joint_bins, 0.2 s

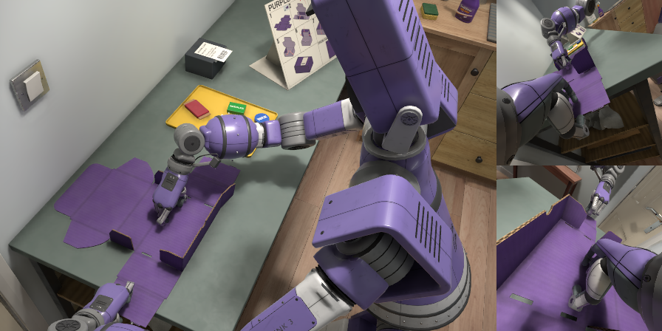R joints 57 15 -43 77 61 -72 -48, 496 5 -1, 1 -1 -100, 16 99 0, 30, tips 16 16 107, 16 78 107, 7 44 74, -10 40 66. L joints 58 44 -36 55 104 -83 -97, 484 290 5, 1 -21 -98, -6 98 -21, 18, tips 17 -24 107, 17 -70 107, 6 -43 75, -10 -40 67. Torso joints 486. Base. Camera 154 612 994, 16 -64 -75, -94 -33 8

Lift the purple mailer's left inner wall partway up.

128 128 128 128 128 128 128 91 128 128 128 128 128 128 128 128 128 128 128 128 128 125 128 122 129 127 123 46 128 128 128 128 128 128 128 128 128 128 128 128 128 128 128 128
